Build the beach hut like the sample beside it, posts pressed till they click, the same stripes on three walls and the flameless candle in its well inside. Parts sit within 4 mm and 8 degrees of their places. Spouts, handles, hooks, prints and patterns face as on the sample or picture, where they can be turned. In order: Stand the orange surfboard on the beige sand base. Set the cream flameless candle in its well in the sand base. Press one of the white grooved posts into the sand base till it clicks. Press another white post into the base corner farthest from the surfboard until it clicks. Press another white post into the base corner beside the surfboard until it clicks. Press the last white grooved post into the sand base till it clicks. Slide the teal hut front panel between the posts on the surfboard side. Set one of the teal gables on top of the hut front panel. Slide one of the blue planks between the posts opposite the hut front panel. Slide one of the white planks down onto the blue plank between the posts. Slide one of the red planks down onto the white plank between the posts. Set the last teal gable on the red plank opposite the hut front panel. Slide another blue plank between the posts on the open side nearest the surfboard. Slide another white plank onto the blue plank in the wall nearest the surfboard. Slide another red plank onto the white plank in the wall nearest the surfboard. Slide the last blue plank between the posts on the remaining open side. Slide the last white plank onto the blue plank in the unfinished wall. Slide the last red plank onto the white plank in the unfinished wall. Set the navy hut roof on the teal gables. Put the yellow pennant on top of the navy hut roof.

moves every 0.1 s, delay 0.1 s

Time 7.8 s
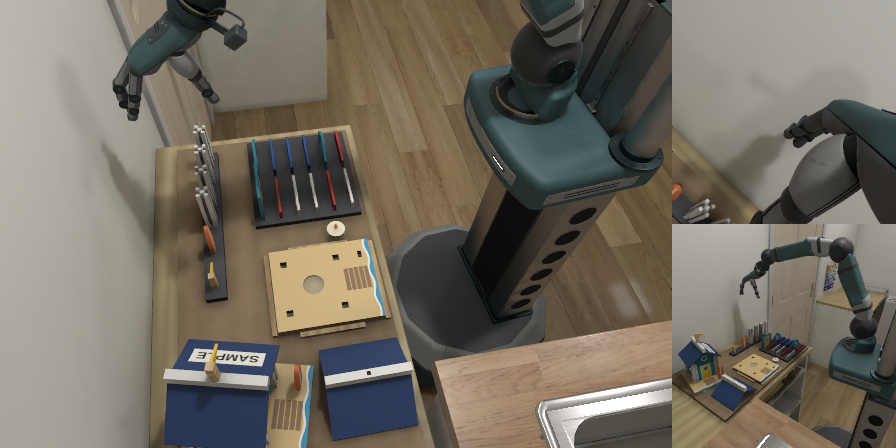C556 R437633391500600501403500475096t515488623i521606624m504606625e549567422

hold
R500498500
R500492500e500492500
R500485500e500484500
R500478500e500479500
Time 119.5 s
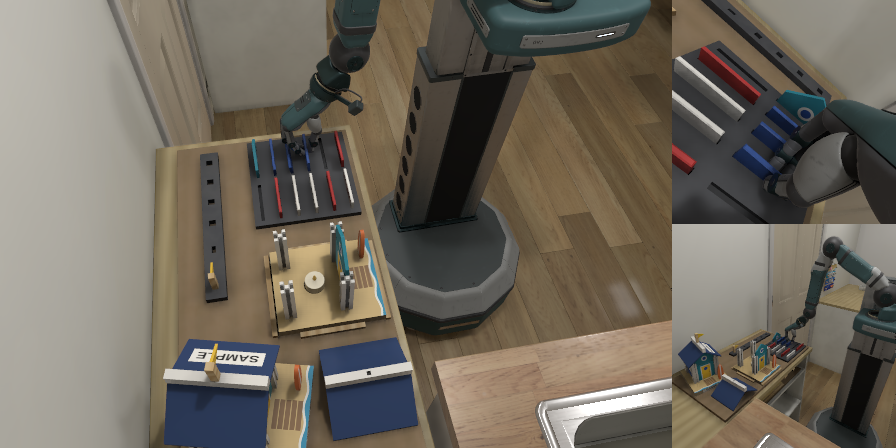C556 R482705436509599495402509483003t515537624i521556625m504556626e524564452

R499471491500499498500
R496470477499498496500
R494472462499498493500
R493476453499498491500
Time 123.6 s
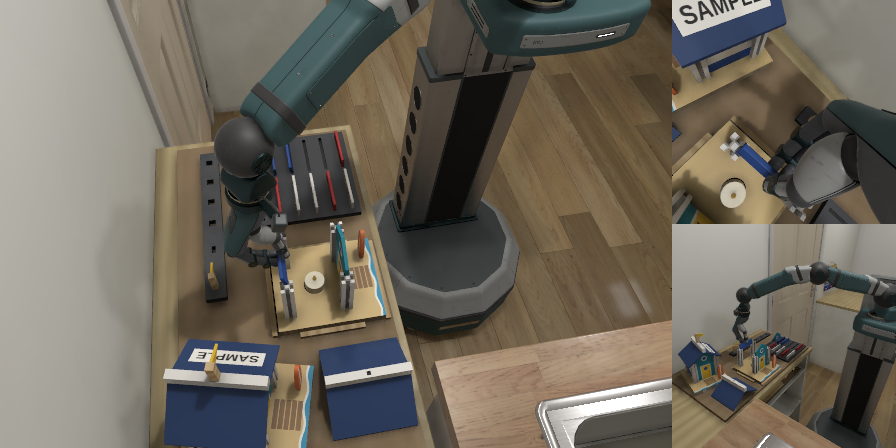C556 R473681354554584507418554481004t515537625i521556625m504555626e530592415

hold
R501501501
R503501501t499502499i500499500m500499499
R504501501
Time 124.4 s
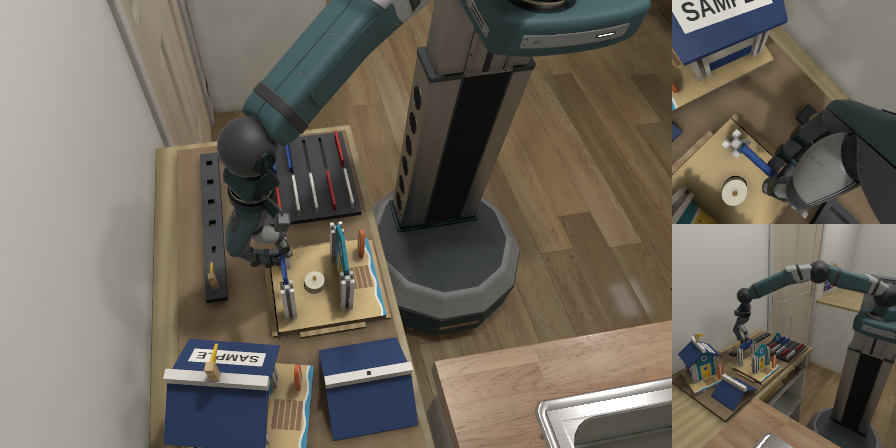C556 R474681354554584507418554481005t515535625i521556625m504556625e531590415

hold
R502504500
R502507500
R502510500
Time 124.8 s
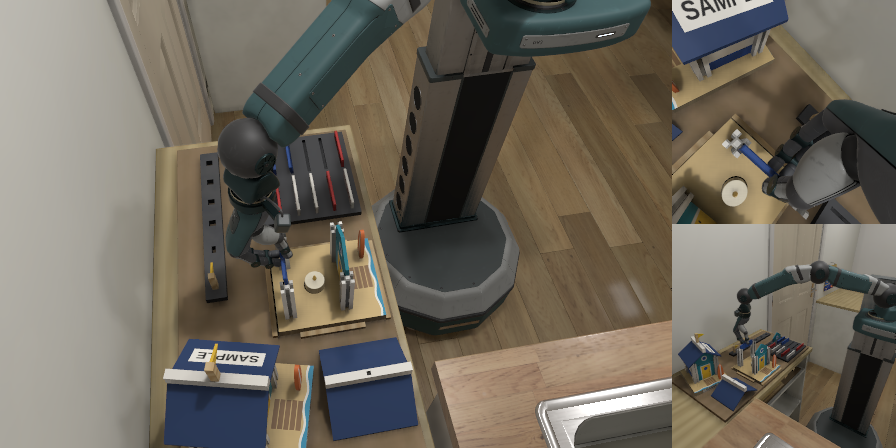C556 R474682354554584507418554481005t515535625i521556625m504556625e531591415

R502513500
R502515500
R501517500
R501519500
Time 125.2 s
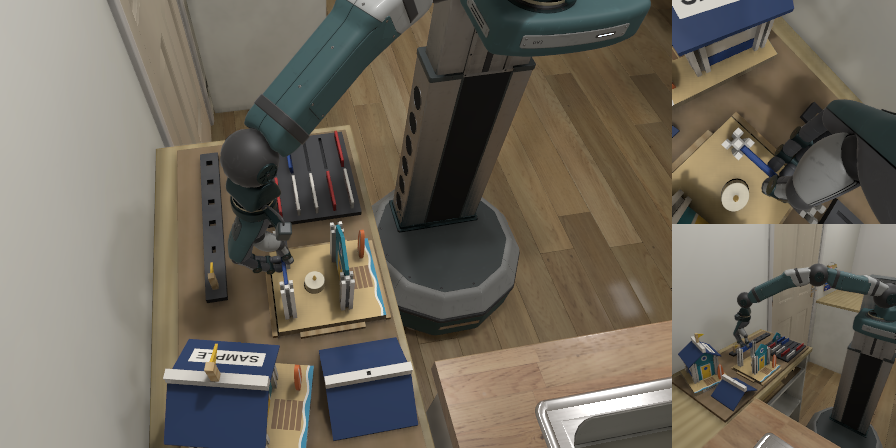C556 R474688354554584507418554481006t515535625i521555625m504556625e530595414

R501521501
R501522501
R501522500
R501522500
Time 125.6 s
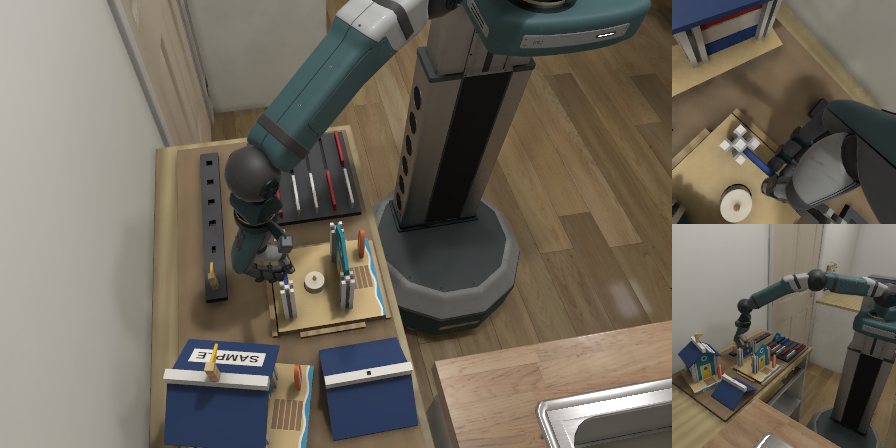C556 R474696354554584507418554481006t515535625i521555625m504555625e529601414

R501521500
R501518501
R501515501t499503499m500500501
R501509501t500501500m500500501
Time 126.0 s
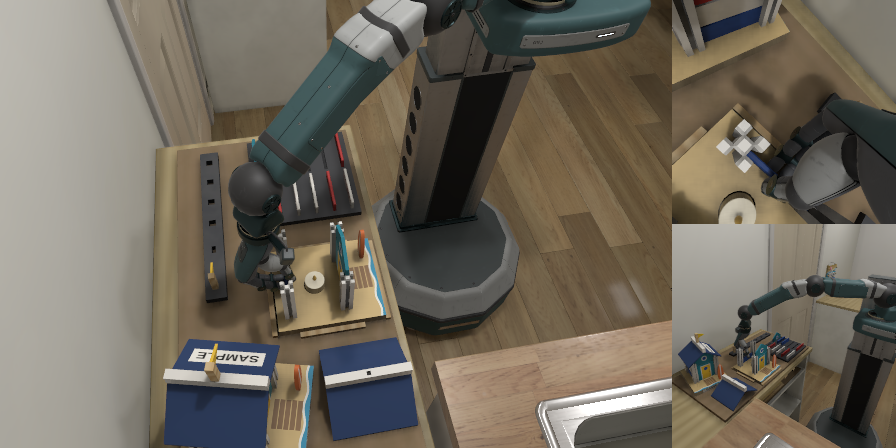C556 R474703354554584507418554481006t515535625i521555625m504555625e529607413

Rt500499500i500501500m500501500
Rt500497500i500504500m500503499
Rt500495499i500506500m500506499
Rt500492499i500511500m500511500
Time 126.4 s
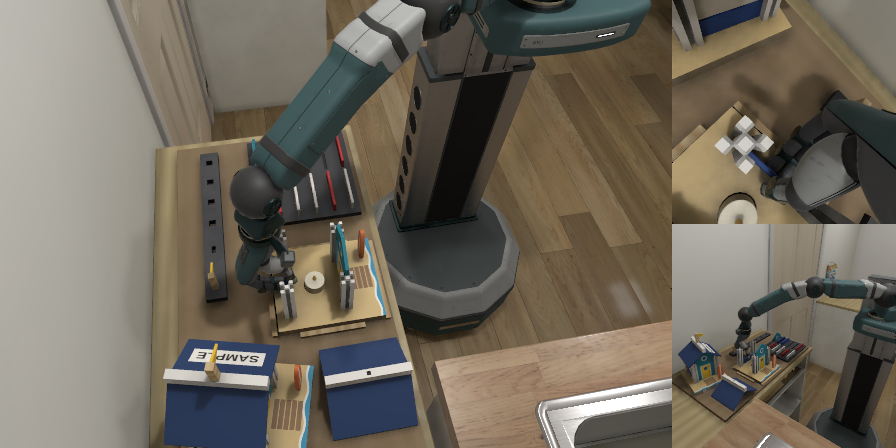C556 R474705354554584507418554481011t515532625i521558625m504558625e529607413

Rt500495500m500508501
Rt500498500i500505500
hold
hold
R500493499
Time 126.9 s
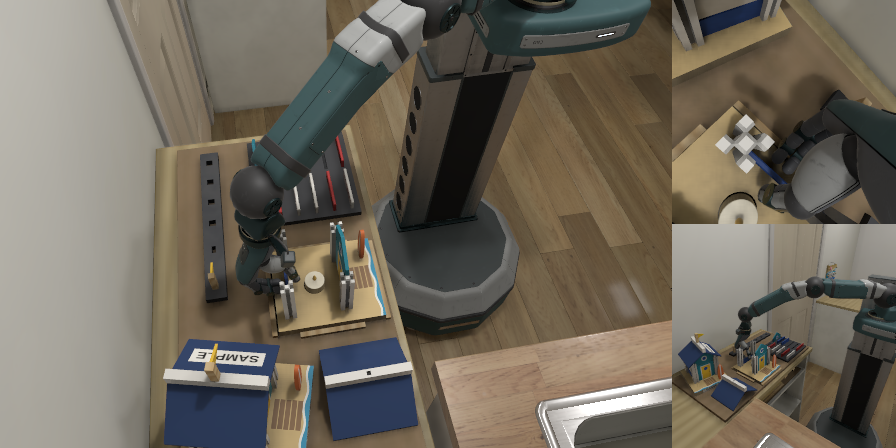C556 R474704354554584507418554481024t515527624i521566625m504566625e529607413

R500483499
R500470500
R500460501
R500452501
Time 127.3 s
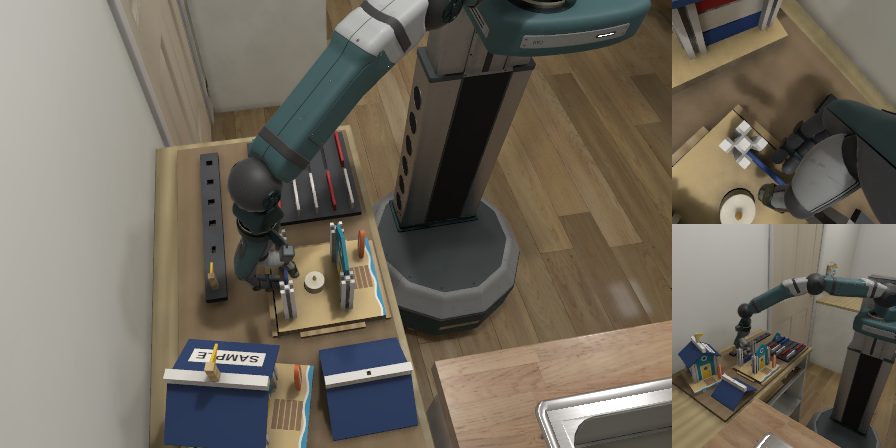C556 R474695354554584507418554481023t515528624i521566625m504566625e530598414

R501450504499500501500t500505500i500497500m500495500
R504454515498500503500
R507463529496500505500i500497500
R510480541494501508500t499500500i500501500
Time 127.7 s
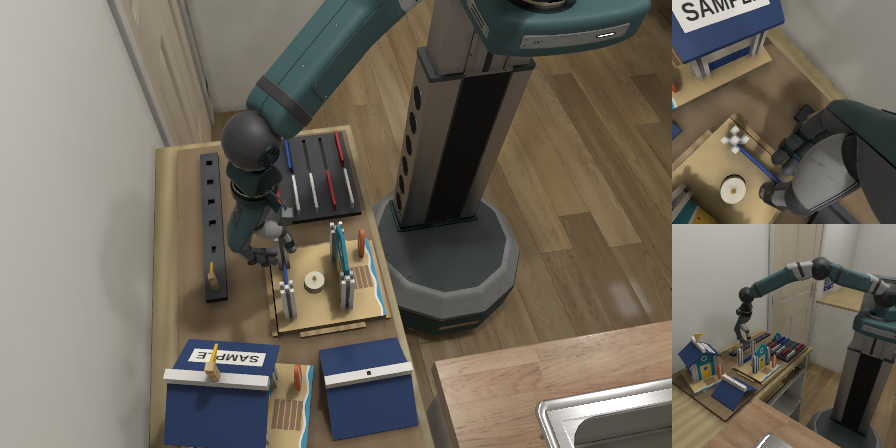C556 R475676358551586505416551480016t515531624i521564625m504562626e533576420

R512497549493502510500t499500500i500501500
R513509552493502511500i500498500
R513515551494502511500t500501500i501500500
R512519547495502510500
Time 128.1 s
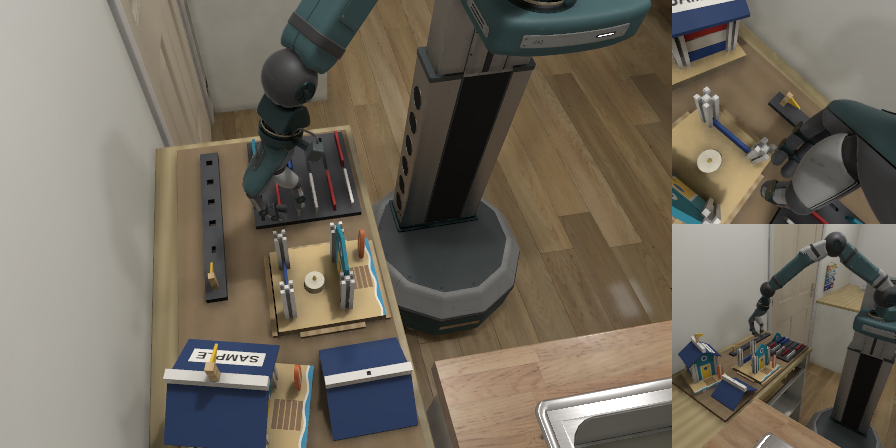C556 R479675378537593494409535478015t515532624i521563625m504561625e539557432

R510523542495502509500i500501500
R509527537496502508500
R508529533497503507500
R506531530497503507500
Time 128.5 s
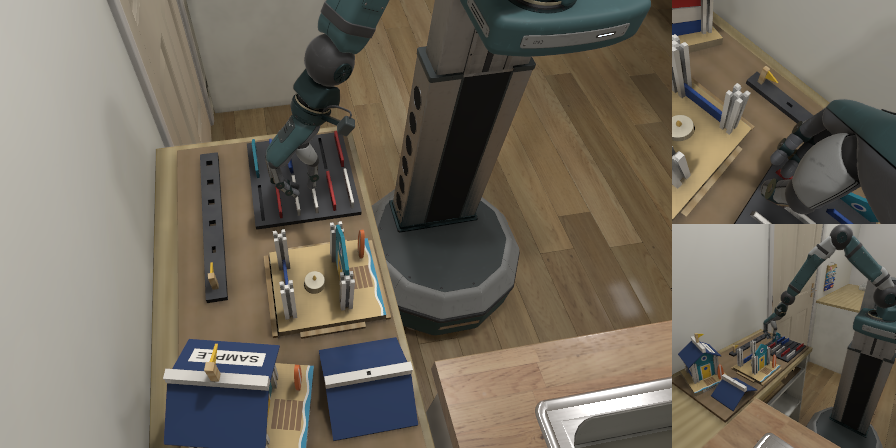C556 R484685395524596486405521479015t515532624i521564625m504561625e538556437

R506533527498502507500
R505530524498502506500
R504525520498502505500
R503518515
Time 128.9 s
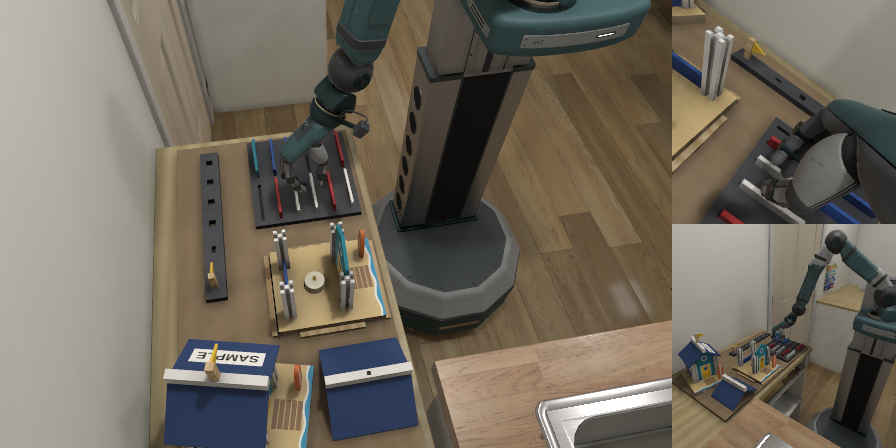C556 R486698405515597482402511481015t515532624i521564625m504561625e531562438

R503512510500501502500
R501506505
hold
hold
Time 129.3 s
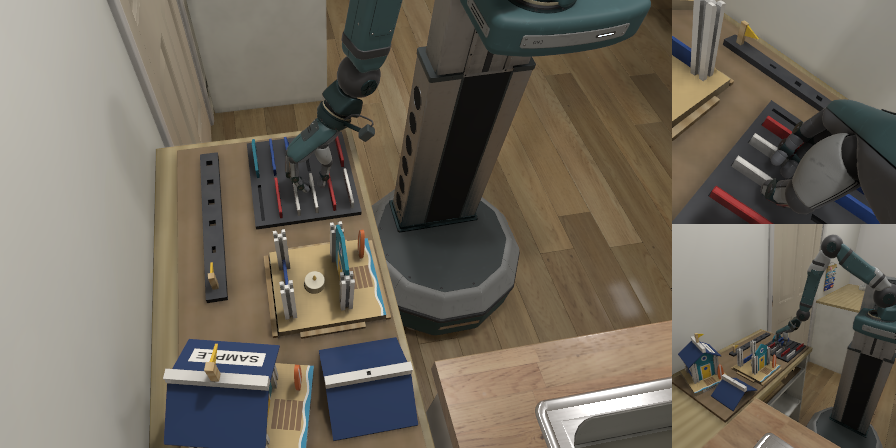C556 R487703408512597481402509482015t515532624i521564625m504561625e529565438

hold
R500505500t500501500i500499500
R500511500m500499500
R500512500
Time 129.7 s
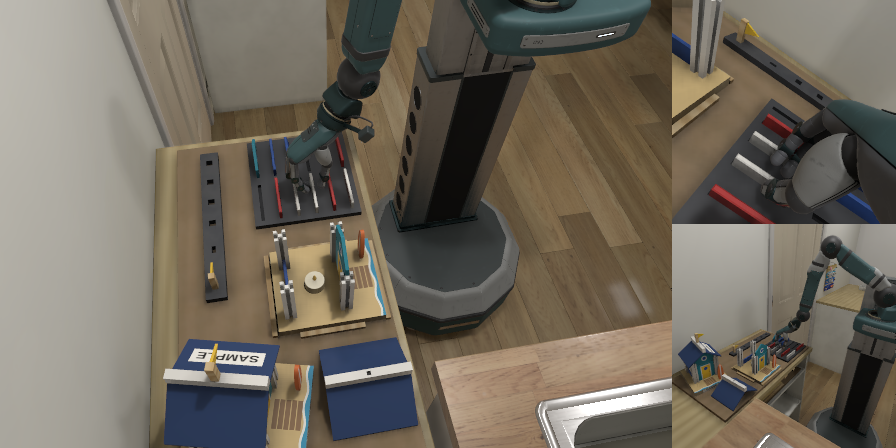C556 R486705409512598481402509482014t515533624i521563625m504561625e528567437

R500510500t500499500i500498500m501500500
R500506500t500499500m500501500
Rm500501500
hold
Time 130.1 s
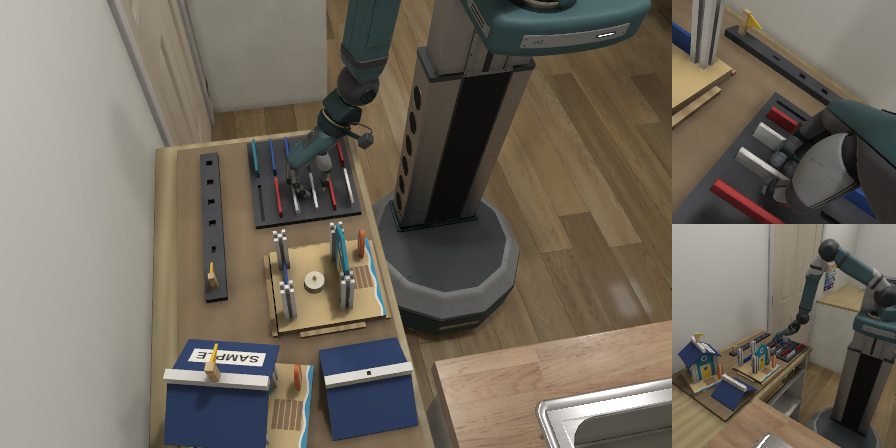C556 R486708409512598481402509482013t515532624i521562625m504560625e527569437

Rt500504500i500496500m500496500
hold
Rt500504500m500496500
Rt500504500i500496500m500495500
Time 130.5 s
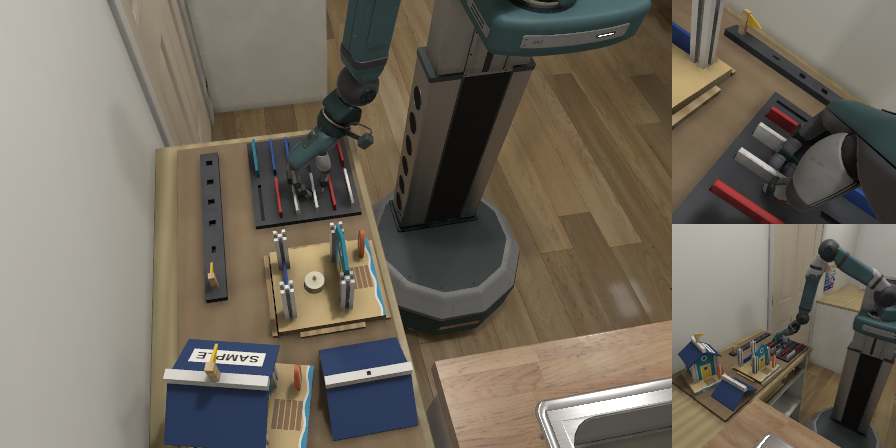C556 R486708409512598481402509482006t515536624i521558625m504556625e527569437

Rt500504500i500496500m500495500
Rt500499500i500496500m500501500
Rt500499500i500495500m500501499
Rt500504499i500499500m500497499
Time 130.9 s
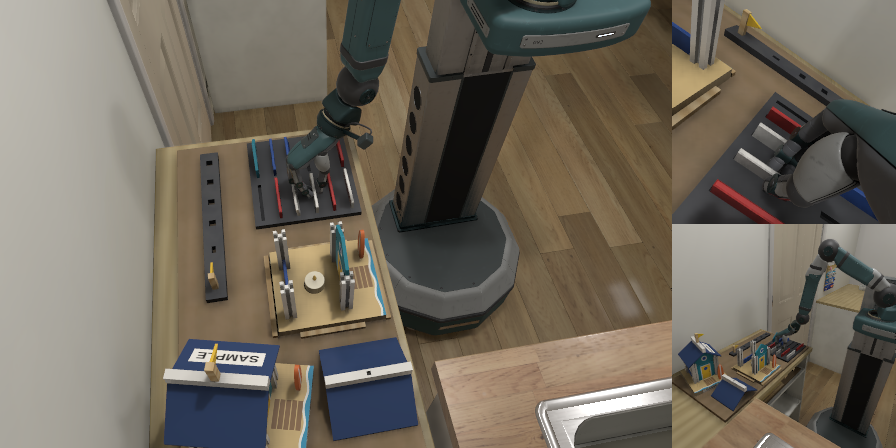C556 R486708409512598481402509482005t515535625i521554626m504556625e527569437

Rt501506499
hold
Rt501504499
Ri500499499
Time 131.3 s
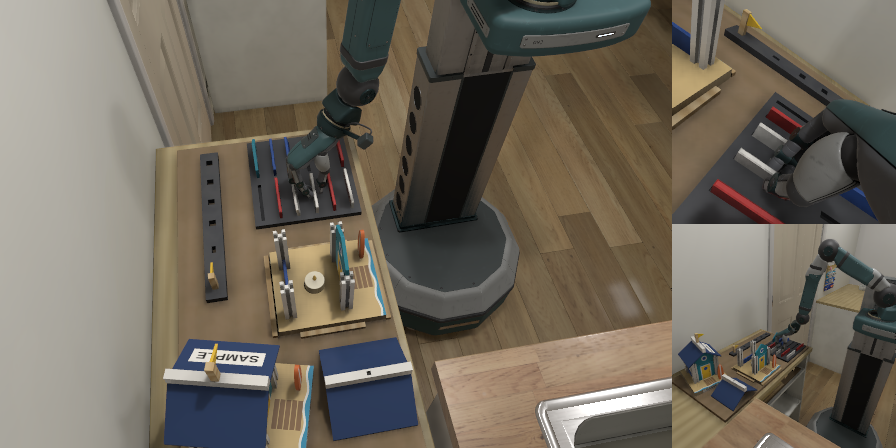C556 R486708409512598481402509482003t515537625i521555626m504555626e527569437

hold
R500499500
R500494500
R500486499
R499477495
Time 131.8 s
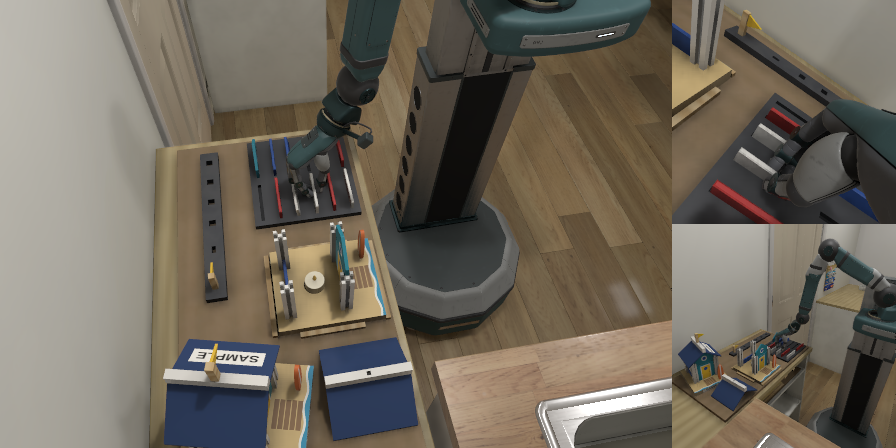C556 R486706408512598481402509482003t515537625i521555625m504555626e528567437

R497470490500500499500
R495464481500499497500
R493460473500499495500
R490462465500499494500
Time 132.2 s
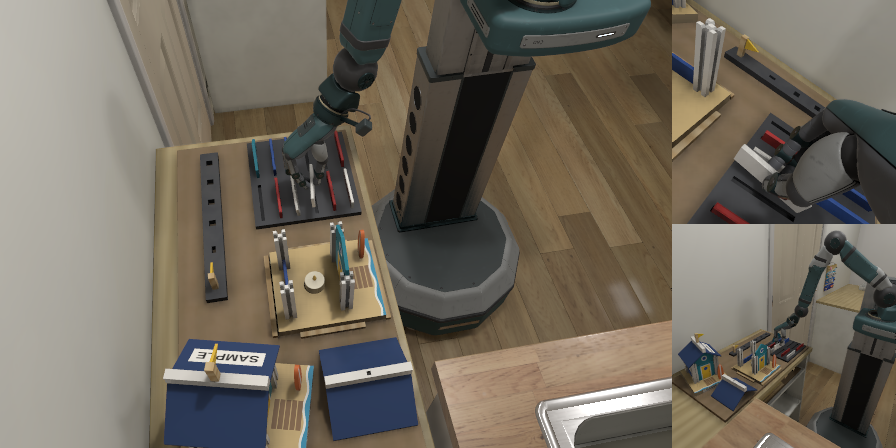C556 R485693403515597481402511481003t516537625i521556625m504554626e536557438

R489466460500499494500
R488471456501499493500
R487474453501500493500t499503499
R487475452501500493500
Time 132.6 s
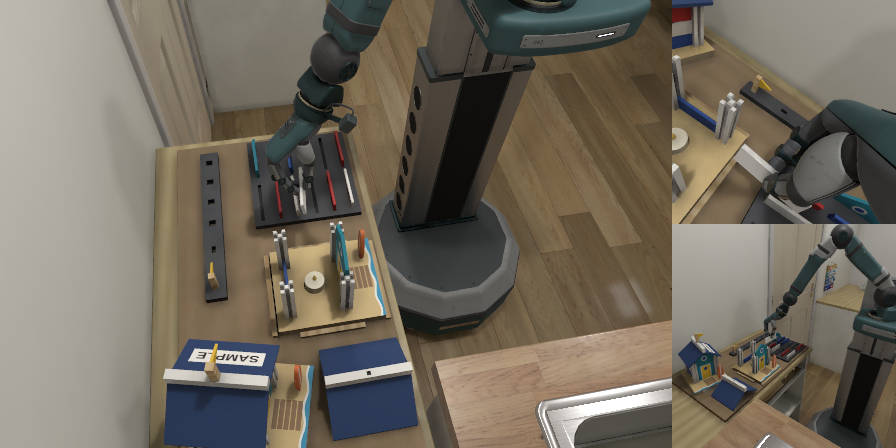C556 R480679386525595482404521481003t516537625i521556625m504554626e540555434

R488477453501501493500
R488485453502501493500
R488494454502501493500
R490505461502501495500
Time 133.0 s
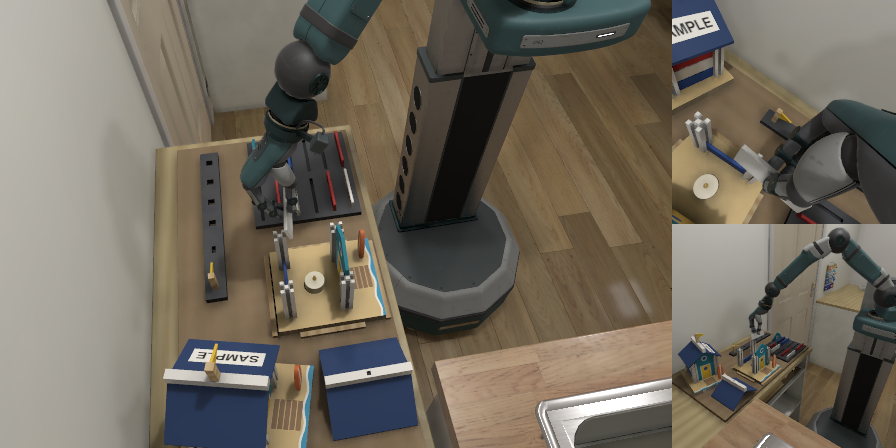C556 R475671366534593485407532482003t515537625i521556625m504554626e538563426

R492512470501501497500
R495513481500501498500
R498510489500501499500
R499506495
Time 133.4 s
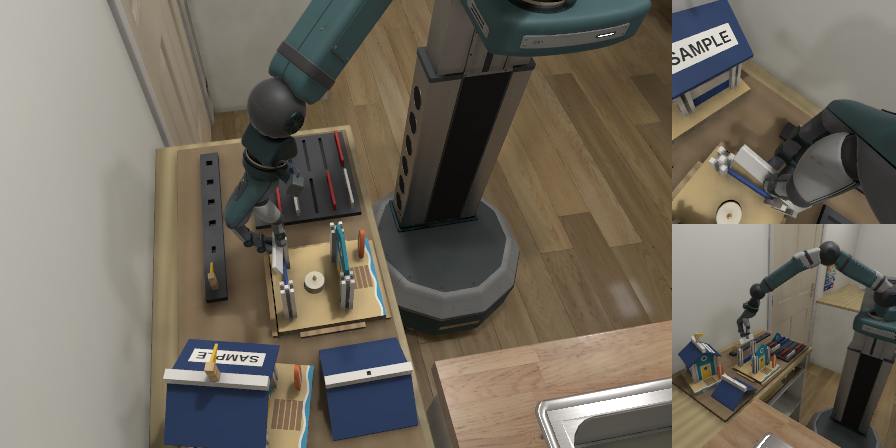C556 R472675355539591486408537484003t515537625i521556625m504554626e535573420

hold
hold
R500499500
hold
hold
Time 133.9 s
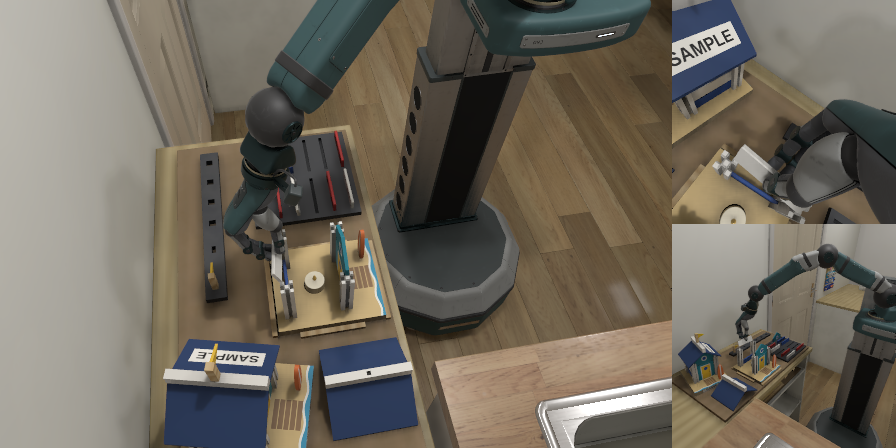C556 R472676354539591485408537485003t515537625i521556625m504554626e535574420

R501500500500498502500
R501501500499496503500
R502502500499495504500
R502502500499494504500
